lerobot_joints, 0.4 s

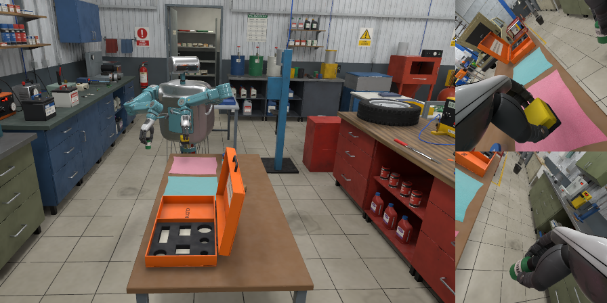R joints 87 6 -73 78 37 -95 77, 610 -13 956, 0 0 -100, 97 -24 0, 27, tips 16 24 124, 21 66 125, 4 66 125. L joints -58 147 66 131 66 -91 128, 446 159 957, 0 0 -100, -87 -50 0, 44, tips 16 -15 124, 21 -74 125, 4 -74 125. Torso joints 259. Base. Camera 2277 941 1580, -91 -24 -34, -27 96 3
{"right_j1.pos": 87.1, "right_j2.pos": 6.4, "right_j3.pos": -73.0, "right_j4.pos": 78.3, "right_j5.pos": 37.5, "right_j6.pos": -95.0, "right_j7.pos": 76.5, "right_grip.pos": 28, "right_thumb_x.pos": 15.6, "right_thumb_y.pos": 24.3, "right_thumb_z.pos": 124.2, "right_index_x.pos": 20.9, "right_index_y.pos": 66.3, "right_index_z.pos": 125.1, "right_middle_x.pos": 4.4, "right_middle_y.pos": 65.9, "right_middle_z.pos": 125.4, "left_j1.pos": -58.4, "left_j2.pos": 146.7, "left_j3.pos": 65.9, "left_j4.pos": 131.1, "left_j5.pos": 66.3, "left_j6.pos": -91.4, "left_j7.pos": 127.7, "left_grip.pos": 46, "left_thumb_x.pos": 16.2, "left_thumb_y.pos": -14.6, "left_thumb_z.pos": 124.4, "left_index_x.pos": 21.1, "left_index_y.pos": -73.9, "left_index_z.pos": 125.2, "left_middle_x.pos": 3.7, "left_middle_y.pos": -73.7, "left_middle_z.pos": 125.2, "t1.pos": 259.5, "forward.pos": 0.0, "left.pos": 0.0, "turn_left.pos": 0.0}

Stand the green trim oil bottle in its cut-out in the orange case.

{"right_j1.pos": 87.1, "right_j2.pos": 6.3, "right_j3.pos": -73.1, "right_j4.pos": 78.5, "right_j5.pos": 37.4, "right_j6.pos": -95.2, "right_j7.pos": 76.7, "right_grip.pos": 12, "right_thumb_x.pos": 17.0, "right_thumb_y.pos": 41.3, "right_thumb_z.pos": 120.2, "right_index_x.pos": 20.4, "right_index_y.pos": 56.6, "right_index_z.pos": 122.3, "right_middle_x.pos": 4.4, "right_middle_y.pos": 58.9, "right_middle_z.pos": 122.4, "left_j1.pos": -58.3, "left_j2.pos": 146.5, "left_j3.pos": 65.9, "left_j4.pos": 131.3, "left_j5.pos": 66.2, "left_j6.pos": -91.4, "left_j7.pos": 127.8, "left_grip.pos": 31, "left_thumb_x.pos": 17.9, "left_thumb_y.pos": -39.7, "left_thumb_z.pos": 119.3, "left_index_x.pos": 20.3, "left_index_y.pos": -58.3, "left_index_z.pos": 121.5, "left_middle_x.pos": 4.3, "left_middle_y.pos": -64.6, "left_middle_z.pos": 123.1, "t1.pos": 259.5, "forward.pos": 21.3, "left.pos": -38.0, "turn_left.pos": 2.3}
